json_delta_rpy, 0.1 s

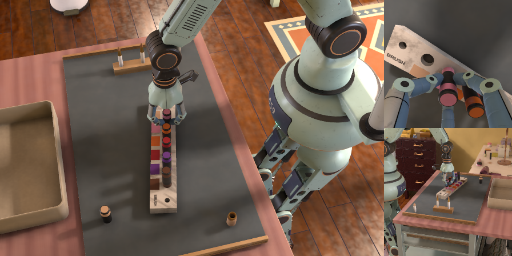R 434 0 78, 0 0 -100, 17 99 0, 16, tips 0 -16 145, 14 9 146, -14 8 145. Base. Camera 596 783 1073, -18 -58 -79, -96 27 2

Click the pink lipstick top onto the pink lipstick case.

{"arm": {"position": {"x": -0.1, "y": 0.0, "z": -1.9}, "rotation": {"roll": 0.0, "pitch": 0.0, "yaw": -0.5}, "grip": 0.07, "thumb": {"thumb_x": 0.0, "thumb_y": -6.0, "thumb_z": 4.9}, "index": {"index_x": 5.9, "index_y": 4.3, "index_z": 8.0}, "middle": {"middle_x": -6.0, "middle_y": 3.9, "middle_z": 8.0}}}
